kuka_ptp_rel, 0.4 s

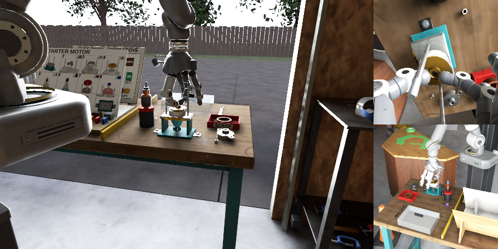R joints 27 22 21 119 -25 47 -10, 511 -64 105, 0 0 -100, 100 0 0, 12, tips 0 -21 159, 30 95 176, 0 15 160, -30 95 176. Torso joints 786. Base. Camera -167 -529 329, 79 50 -34, 54 -84 1

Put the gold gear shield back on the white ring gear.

PTP_REL {A1 -0.23, A2 0.50, A3 -0.19, A4 0.00, A5 -0.11, A6 -0.57, A7 0.42}
GRIP(0.0)
